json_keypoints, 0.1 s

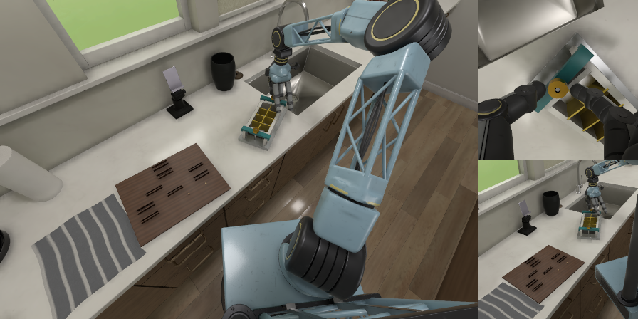R 819 -73 1020, 0 0 -100, -99 -17 0, 35, tips 0 -30 176, 30 125 157, 0 28 178, -30 122 159. Camera 11 195 1675, 55 -6 -83, -11 -99 0
{"arm": {"points": [819.1, -73.4, 1140.0, 846.4, -68.4, 1020.1, 792.6, -77.5, 1019.9], "thumb": [0.0, -30.1, 175.9], "index": [30.3, 125.0, 156.5], "middle": [0.0, 27.7, 177.9], "ring": [-30.3, 122.1, 159.4]}}

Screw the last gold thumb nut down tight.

{"arm": {"points": [819.2, -73.5, 1139.9, 844.1, -69.3, 1020.0, 795.2, -76.8, 1019.8], "thumb": [0.0, -26.1, 175.9], "middle": [0.0, 23.7, 177.9], "ring": [-30.3, 125.1, 156.5]}}
